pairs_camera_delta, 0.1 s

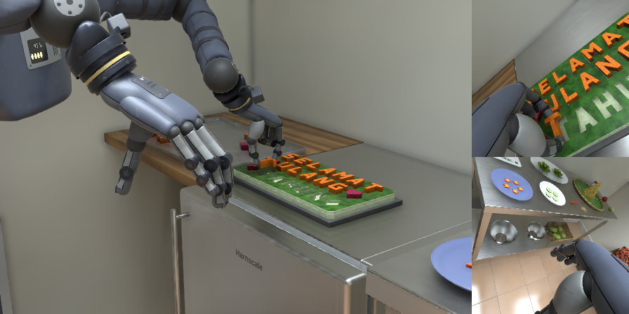R -71 35 758, 2 95 30, 98 5 -20, 96, tips 15 -12 123, 21 106 124, 4 106 125, -13 107 122, -28 104 102. L 66 3 1480, 1 95 30, -82 18 -54, 19, tips 15 -23 124, 15 -70 125, 6 -45 63, -10 -42 56, -22 -41 51. Base. Camera 510, -2 -95 -30

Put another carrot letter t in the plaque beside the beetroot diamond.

R: position x=-1 y=-1 z=+1 | L: position x=+0 y=+2 z=+1 rotation rx=-0.1 ry=+0.2 rz=+0.0 grip=-15 thumb thumb_x=+1 thumb_y=-7 thumb_z=-1 index index_x=+1 index_y=+7 index_z=-1 middle middle_x=+0 middle_y=+0 middle_z=+0 ring ring_x=+0 ring_y=+0 ring_z=+0 little little_x=+0 little_y=+0 little_z=+0 | base forward=+0 left=+0 turn_left=+0.0
